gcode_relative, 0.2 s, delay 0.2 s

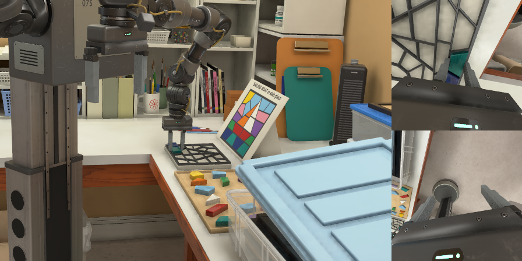R 512 -348 468, 0 0 -100, 0 -100 0, 110. L -67 596 42, 0 0 -100, -65 -76 0, 33. Base. Camera 1233 -1108 673, -56 79 -25, 81 59 5

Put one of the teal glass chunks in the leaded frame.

T2 G91 G1 X0.7 Y-0.1 Z0.4 A0.1 B0.2 C0.0 S48.4
